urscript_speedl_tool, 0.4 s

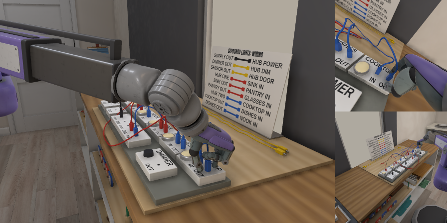R 89 305 551, -7 98 17, 93 0 38, 6, tips 15 30 122, 15 69 123, 7 33 77, -8 29 71, -17 30 62. Base. Camera 1212, 0 30 95, 100 1 0

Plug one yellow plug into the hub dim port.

speedl(in_tool([0.013, 0.007, -0.131, 0.00, -0.02, 0.00]), a=5)
rq_move(231)
set_thumb([0.000, 0.000, 0.000])
set_index([0.000, -0.003, 0.000])
set_middle([0.000, 0.003, 0.008])
set_ring([0.000, 0.003, 0.009])
set_little([0.000, 0.003, 0.010])
set_base([0.000, 0.000, 0.000])
